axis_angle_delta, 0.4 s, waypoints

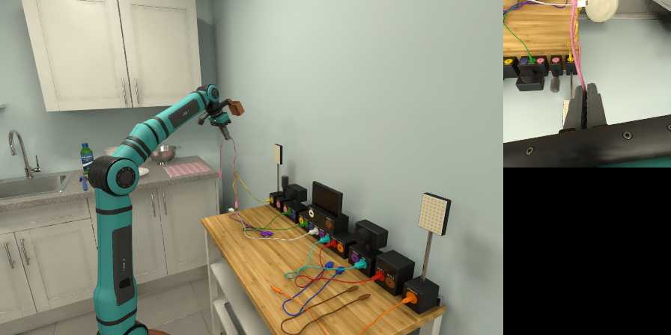R 689 210 1261, 42 1 -91, -1 100 1, 3. Camera -49 -910 1482, 60 76 -27, 78 -62 -3

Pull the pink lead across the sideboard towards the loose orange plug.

position: -0.3 -3.6 5.0; rotation: -0.66 -0.28 -0.69 0.6; gripper: 0.5
